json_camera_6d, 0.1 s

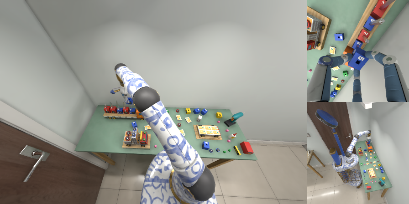R -185 -19 777, 0 66 75, 4 -75 66, 39, tips 0 -23 144, 27 13 146, -28 12 146. Base. Camera 799, 0 -66 -75
{"arm": {"position": [-0.185, -0.019, 0.777], "rotation": [-0.999, -0.037, 0.026, 0.045, -0.754, 0.656], "gripper": 0.039, "thumb": [0.000, -0.023, 0.144], "index": [0.027, 0.013, 0.146], "middle": [-0.028, 0.012, 0.146]}, "base": [0.000, 0.000, 0.000]}

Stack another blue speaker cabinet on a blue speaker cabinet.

{"arm": {"position": [-0.185, -0.015, 0.783], "rotation": [-0.999, -0.039, 0.030, 0.049, -0.752, 0.657], "gripper": 0.025, "thumb": [0.000, -0.019, 0.142], "index": [0.010, 0.009, 0.140], "middle": [-0.010, 0.009, 0.140]}, "base": [0.000, 0.000, 0.000]}
